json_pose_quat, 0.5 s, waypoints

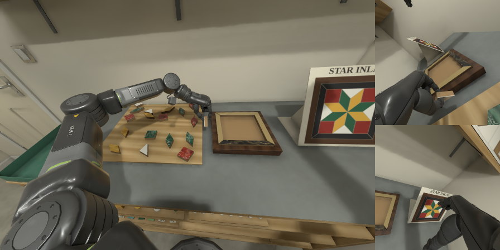R 599 -115 1229, 0 0 -100, 100 0 0, 96, tips 15 -12 123, 21 106 124, 4 106 125, -13 107 122, -28 104 102. L 548 280 915, 12 -21 -97, -48 85 -24, 4, tips 15 -33 124, 16 -59 125, 6 -44 65, -10 -41 57, -21 -40 52. Base. Head 36 35. Camera 136 54 1289, 58 48 -66, 58 -81 -8
{"right": {"position": [0.599, -0.115, 1.229], "rotation": [0.001, -0.707, -0.707, 0.002], "gripper": 0.096, "thumb": [0.015, -0.012, 0.123], "index": [0.021, 0.106, 0.124], "middle": [0.004, 0.106, 0.125], "ring": [-0.013, 0.107, 0.122], "little": [-0.028, 0.104, 0.102]}, "left": {"position": [0.548, 0.280, 0.915], "rotation": [0.030, -0.252, 0.960, -0.116], "gripper": 0.004, "thumb": [0.015, -0.033, 0.124], "index": [0.016, -0.059, 0.125], "middle": [0.006, -0.044, 0.065], "ring": [-0.010, -0.041, 0.057], "little": [-0.021, -0.040, 0.052]}, "base": [0.000, 0.000, 0.000], "head": [0.627, 0.610]}

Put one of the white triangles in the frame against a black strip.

{"right": {"position": [0.600, -0.116, 1.228], "rotation": [0.001, -0.707, -0.707, 0.003]}, "left": {"position": [0.567, 0.216, 0.920], "gripper": 0.000, "thumb": [0.017, -0.045, 0.121], "index": [0.018, -0.049, 0.122], "middle": [0.006, -0.045, 0.062], "ring": [-0.010, -0.042, 0.056], "little": [-0.021, -0.042, 0.051]}}
